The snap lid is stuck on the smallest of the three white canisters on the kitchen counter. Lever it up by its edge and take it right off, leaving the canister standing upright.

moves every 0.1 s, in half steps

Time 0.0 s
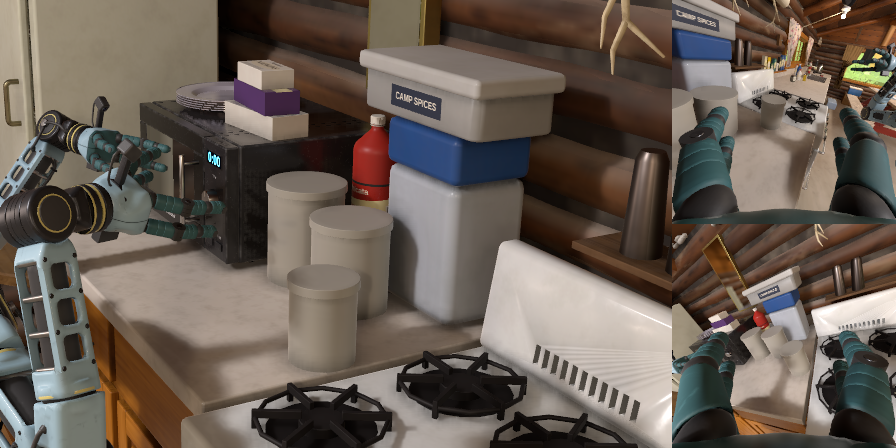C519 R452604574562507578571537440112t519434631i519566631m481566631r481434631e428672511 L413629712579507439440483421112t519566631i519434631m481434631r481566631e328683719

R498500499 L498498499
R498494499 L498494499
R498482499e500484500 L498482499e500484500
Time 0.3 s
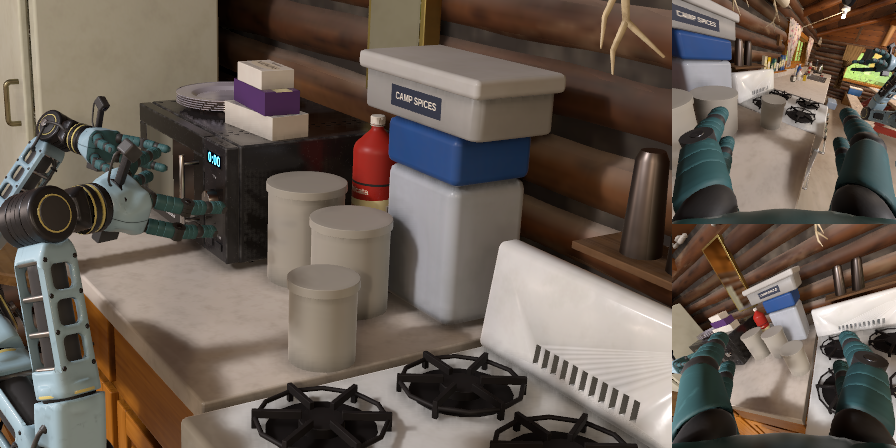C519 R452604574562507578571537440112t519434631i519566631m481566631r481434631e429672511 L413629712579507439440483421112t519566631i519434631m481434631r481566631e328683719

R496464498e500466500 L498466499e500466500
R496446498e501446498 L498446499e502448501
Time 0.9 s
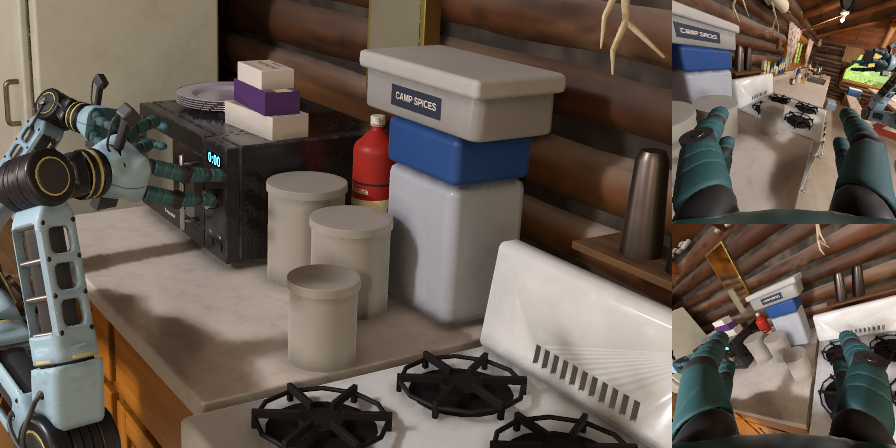C519 R453592574562507578571537440112t519434631i519566631m481566631r481434631e429660510 L413617712579507439441483421112t519566631i519434631m481434631r481566631e328672720

R496438498e500440500 L498438499e500438500
R496440498e500440500 L498438499e500440500
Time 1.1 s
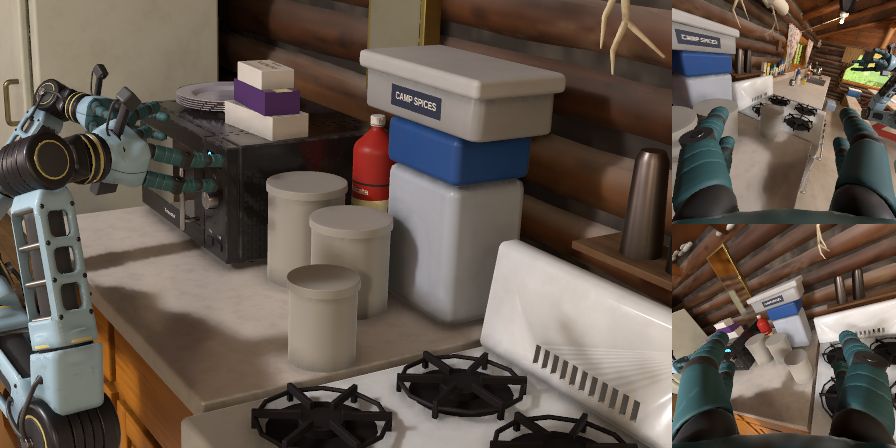C519 R453587574562507578571537440112t519434631i519566631m481566631r481434631e429656510 L413612712579507439441483421112t519566631i519434631m481434631r481566631e328667720

R496442498e500444500 L498442499e500442500
R498450499e499454506 L498450499e499448497
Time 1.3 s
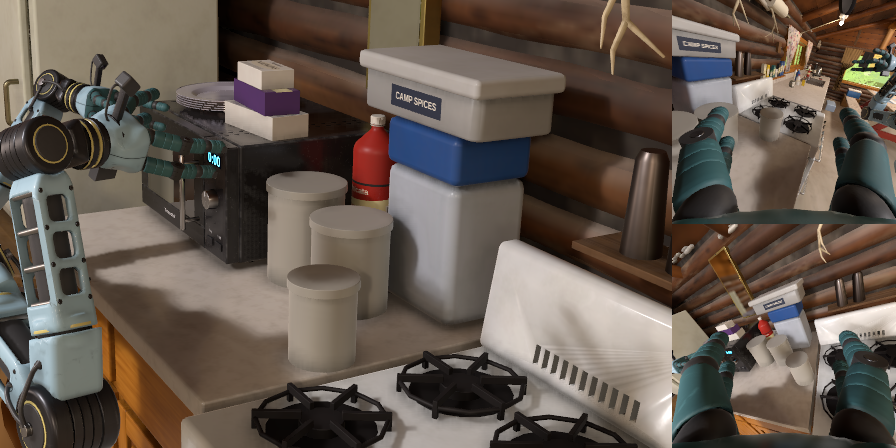C519 R452583574562507578571537440112t519434631i519566631m481566631r481434631e429651510 L413608712579507439441483421112t519566631i519434631m481434631r481566631e328663720

R498466499e498470508 L498466499e498464495
hold
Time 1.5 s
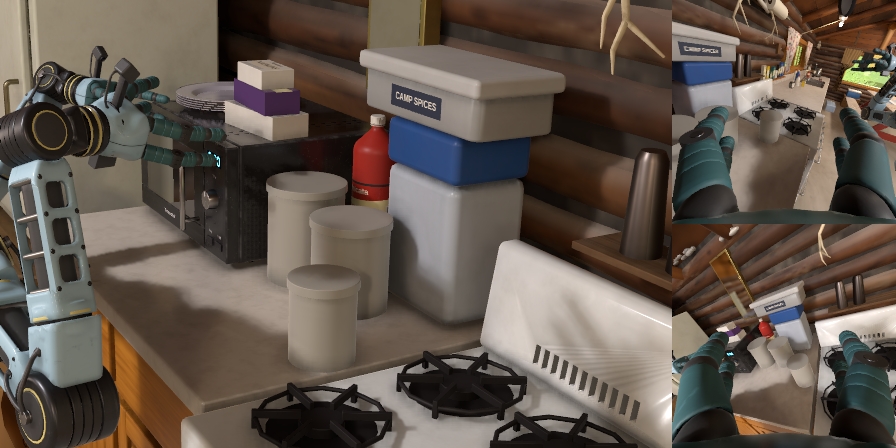C519 R452579574562507578571537440112t519434631i519566631m481566631r481434631e429648510 L413604712579507439441483421112t519566631i519434631m481434631r481566631e328659719

hold
hold
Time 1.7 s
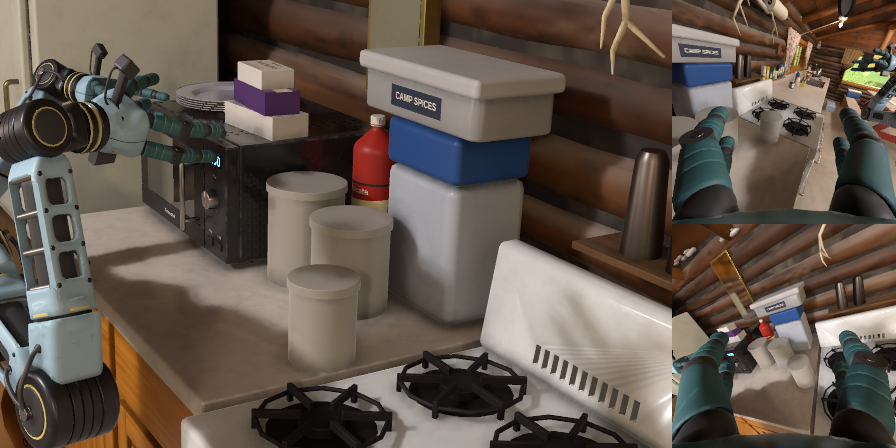C519 R452579574562507578571537440112t519434631i519566631m481566631r481434631e428648511 L413604712579507439440483421112t519566631i519434631m481434631r481566631e328658719

hold
hold
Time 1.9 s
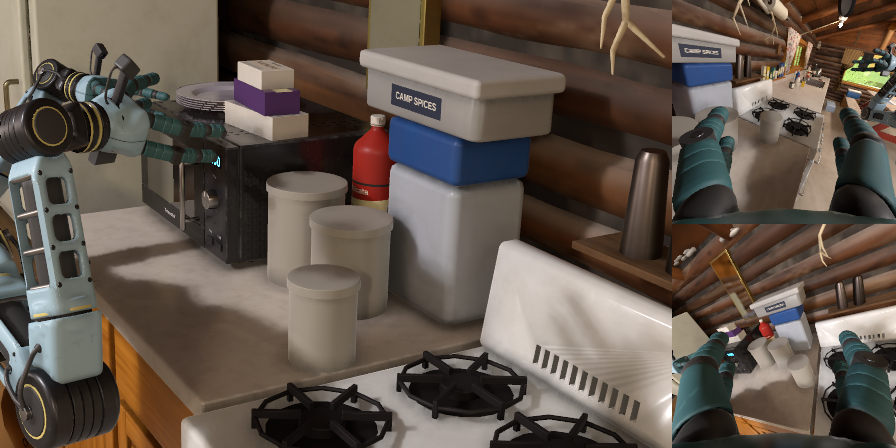C519 R453579574562507578571537440112t519434631i519566631m481566631r481434631e428647511 L413604712579507439441483421112t519566631i519434631m481434631r481566631e328658719

Lt500503499i500497499m500497499r500503499
Lt500512494i500488494m500488494r500512494
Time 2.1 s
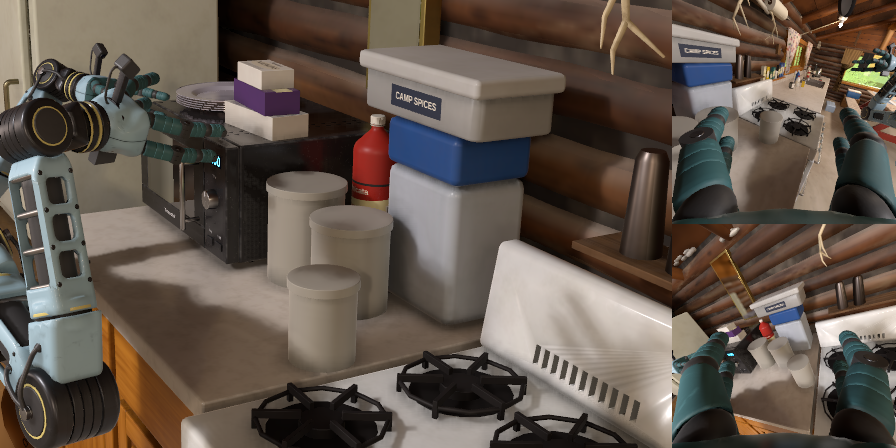C519 R453579574562507578571537440112t519434631i519566631m481566631r481434631e428647511 L413604712579507439441483421112t519567631i519434631m481434631r481566631e328658719

Lt500522487i500478487m500478487r500522487
Lt500524484i500475484m500475484r500525484
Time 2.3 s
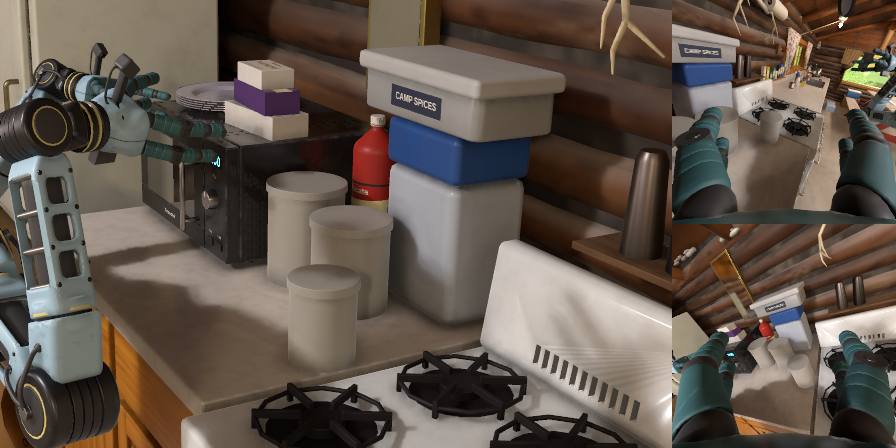C519 R452579574562507578571537440112t519434631i519566631m481566631r481434631e428647511 L413604712579507439441483421112t519577626i519425627m481425627r481575627e328658719

Lt500518487i500481486m500481486r500519486
hold
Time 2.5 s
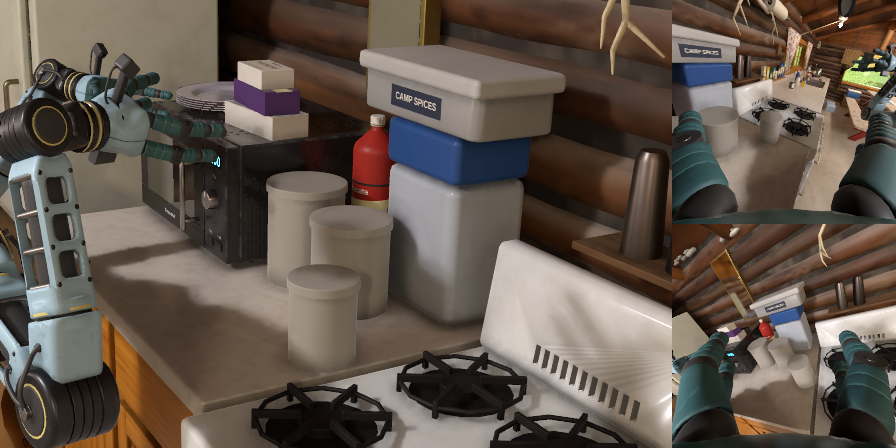C519 R453579574562507578571537440112t519434631i519566631m481566631r481434631e428647511 L413604712579507439441483421112t519591616i519410617m481410617r481590617e328658719

hold
hold
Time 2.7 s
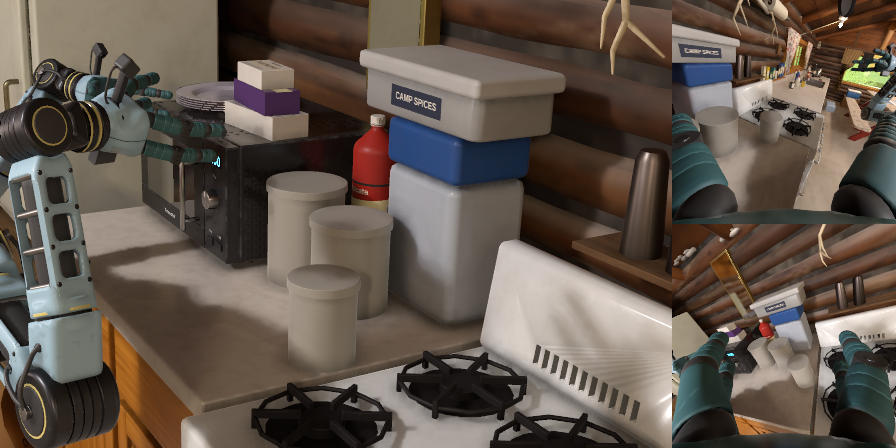C519 R453579574562507578571537440112t519434631i519566631m481566631r481434631e428647511 L413604712579507439441483421112t519594613i519406614m481406614r481594614e328658719

hold
Rt500496498i500504498m500504498r500496498
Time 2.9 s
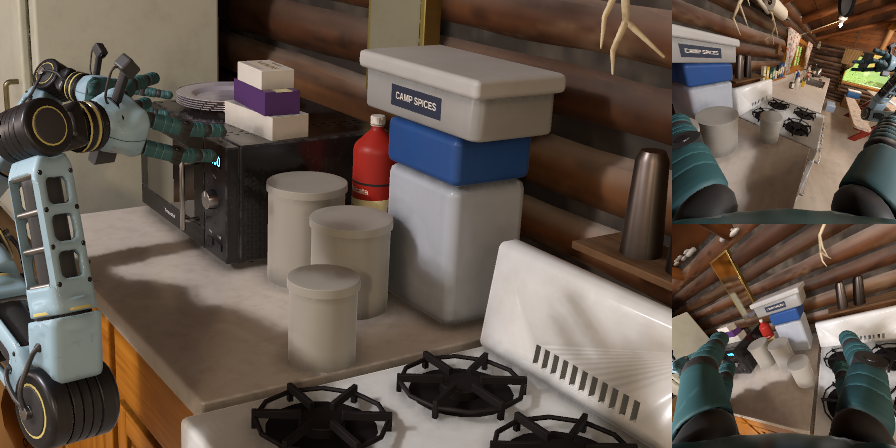C519 R453579574562507578571537440112t519434631i519566631m481566631r481434631e428647511 L413604712579507439441483421112t519595613i519406613m481406613r481594613e328658719

Rt500487494i500513494m500513494r500487494
Rt500478487i500522487m500522487r500478487
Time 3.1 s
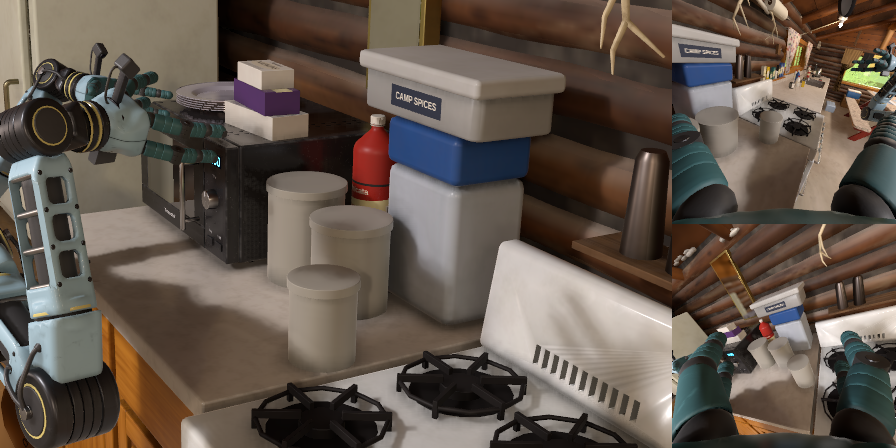C519 R453579574562507578571537440112t519430629i519569630m481569630r481431630e428647511 L413604712579507439441483421112t519595613i519406613m481406613r481594613e328658719

Rt500476484i500525484m500525484r500475484
Rt500483487i500519486m500519486r500481486
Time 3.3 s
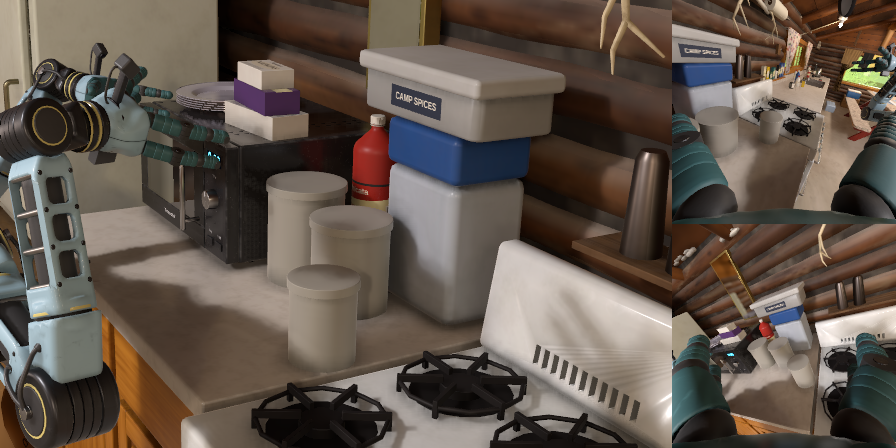C519 R453579574562507578571537440112t519414620i519584622m481584622r481416622e428647511 L413604712579507439441483421112t519595613i519406613m481406613r481594613e328658719

hold
hold
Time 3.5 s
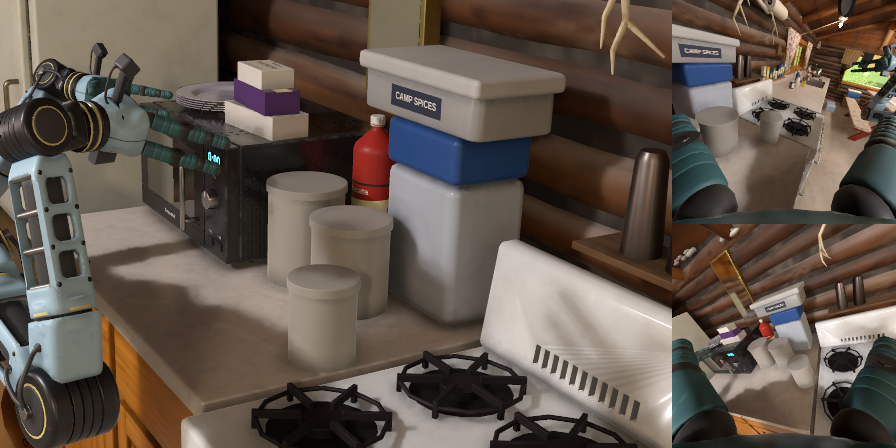C519 R452579574562507578571537440112t519407614i519593615m481593615r481407615e428647511 L413604712579507439441483421112t519595613i519406613m481406613r481594613e328658719

hold
R514516511497500501500 L506516487501498498500
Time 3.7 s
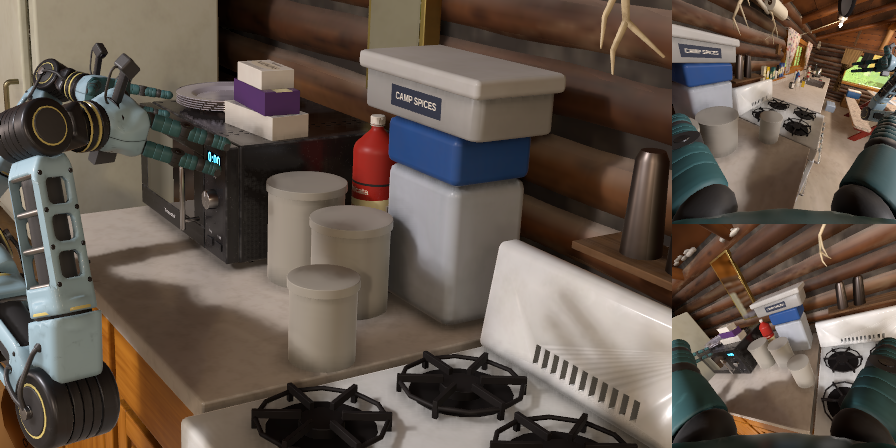C519 R453579574562507578571537440112t519406613i519594613m481594613r481406613e428647511 L413604712579507439441483421112t519595613i519406613m481406613r481594613e328658719

R532536525 L519534474503494499500
R554560540494500504500 L532554458504490500500
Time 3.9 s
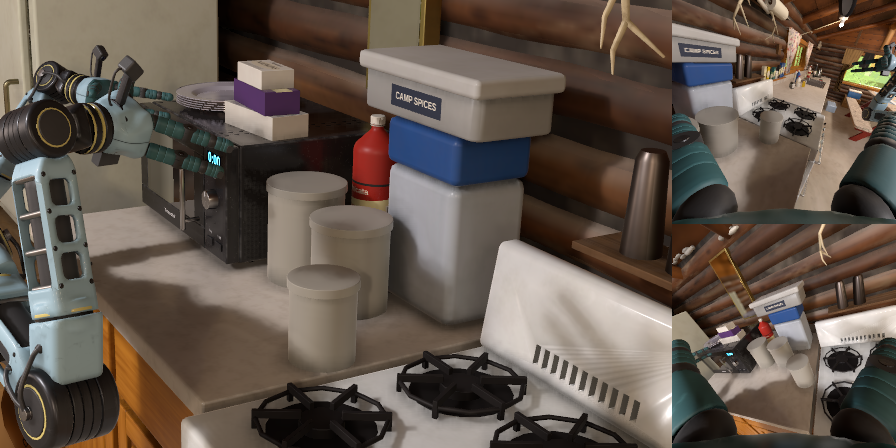C519 R454580575562508578571537440112t519406613i519594613m481594613r481406613e428649511 L414605711579507440441484421112t519595613i519406613m481406613r481594613e328659718

R569576549491502505500 L541566449504488500500
R581586557489502504500 L549578441505486498500
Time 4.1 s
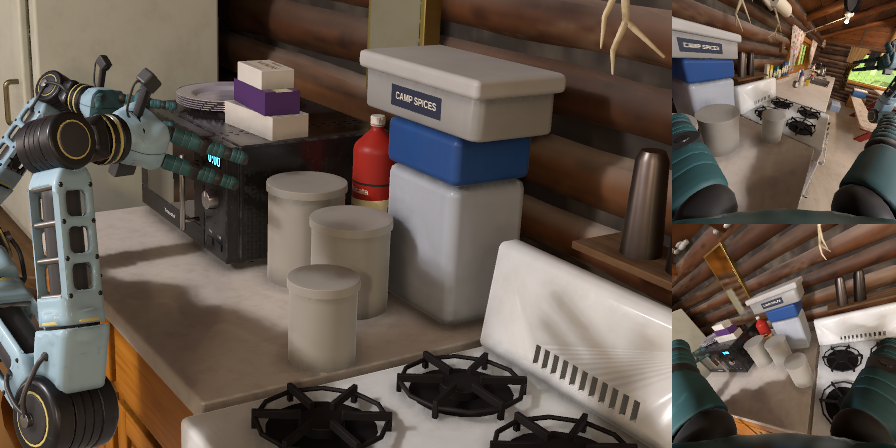C519 R459585578562510578570537439112t519406613i519594613m481594613r481405613e427653513 L417610707581508442444485419112t519595613i519406613m481406613r481594613e327662716

R586594562488502505500 L551586436505484498500
R587596569487502505500 L555590433508484497500
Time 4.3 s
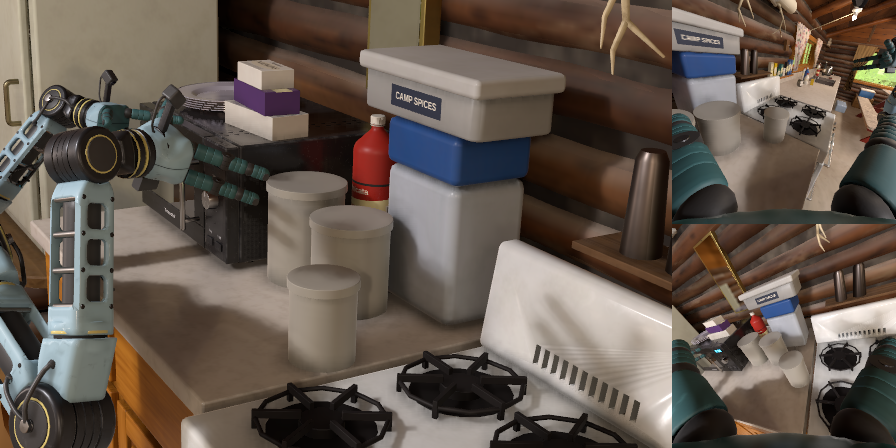C519 R466592583562513577570536438112t519406613i519594613m481594613r481405613e426656514 L422616703584508446447486416112t519595613i519406613m481406613r481594613e326666713

R584596574484502506500 L554592431507484499500
R580594582481504506500 L555590429507484499500
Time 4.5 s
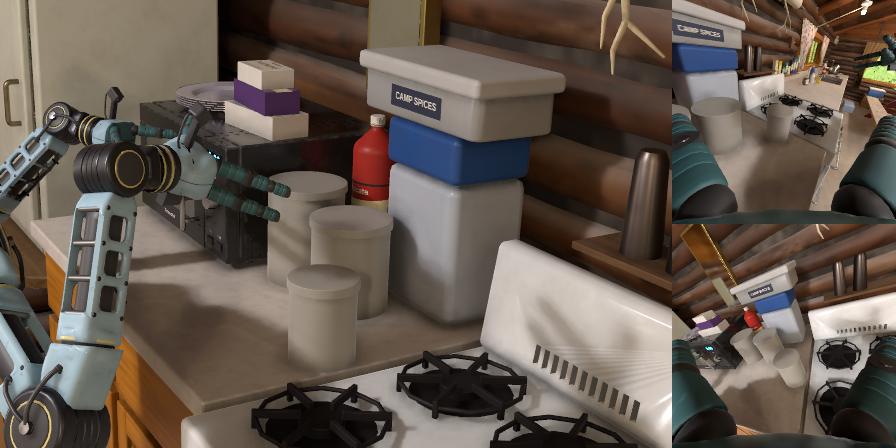C519 R473599589562517576569534436112t519406613i519594613m481594613r481405613e424658514 L426623698586509449451488414112t519595613i519406613m481406613r481594613e324670710

R575590592478504509500 L555592429507484499500
R567584604472504511500 L557592430506484496500
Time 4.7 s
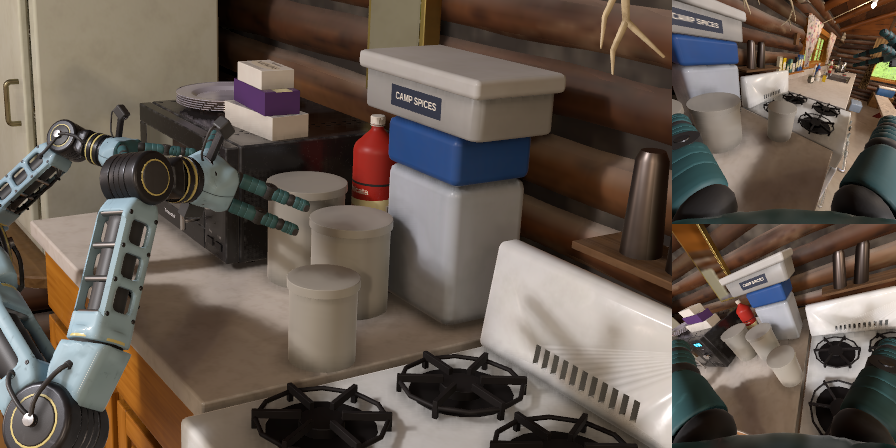C519 R479606595563522575568532434112t519406613i519594613m481594613r481405613e425655513 L431630693588510453454489412112t519595613i519406613m481406613r481594613e323673707

R562580610469504514500e560388491 L556592431506484496500e502542450
R554574609466506515500e581414535 L555588433505484498500e506542447
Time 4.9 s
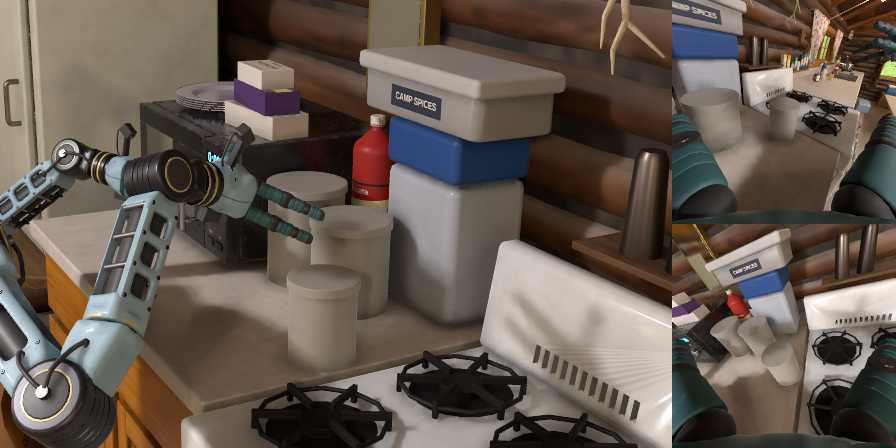C519 R483613604562530573566530431112t519406613i519595613m481595613r481405613e429647511 L435637688590509457458491410112t519595613i519406613m481406613r481594613e323676703

R548566606465508516500e594458586 L551586436507484499500e511538445
R540558613463506516500e601484627 L551584436507484499500e516538441
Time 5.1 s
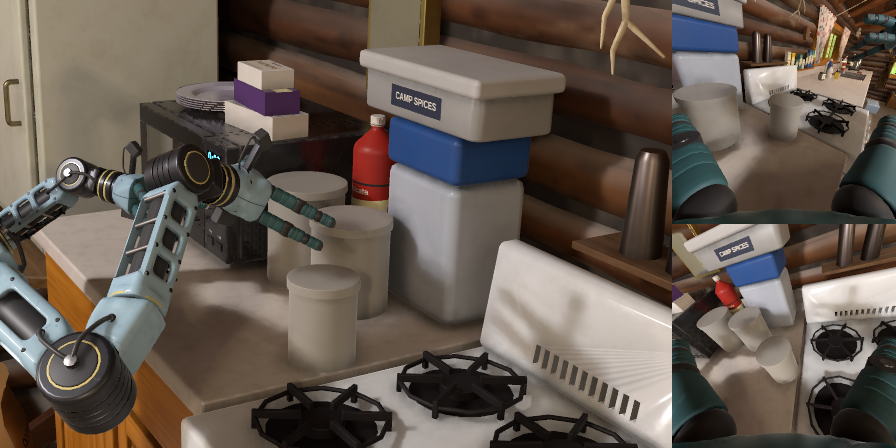C519 R488619612562539568564526427112t519406613i519595613m481595613r481405613e435642515 L439644683592510461462493408112t519595613i519406613m481406613r481594613e324679699

R537554625459506516500e597494656 L552588434507484499500
R532554636456504517500e587486674 L555590433507484499500
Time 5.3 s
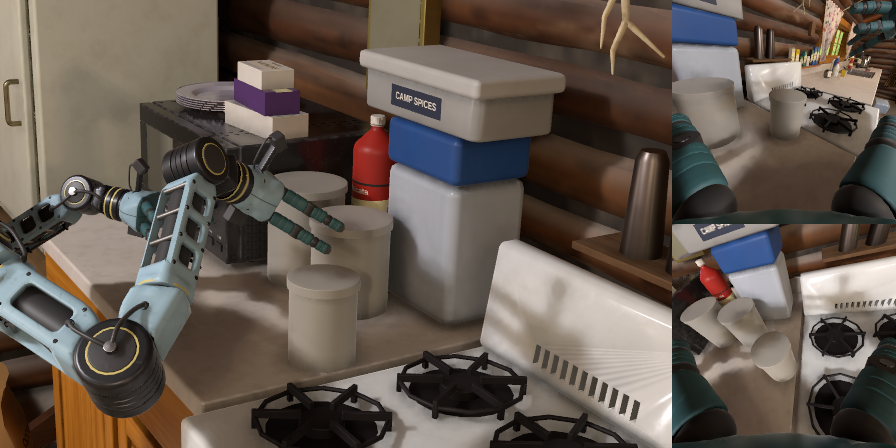C519 R491623620561548563561522424112t519406613i519595613m481595613r481405613e443642526 L444650678593510465466495406112t519595613i519406613m481406613r481594613e325682694

R530552639454504517500 L556592431507484499500
R528552643454504517500 L558592431507484499500
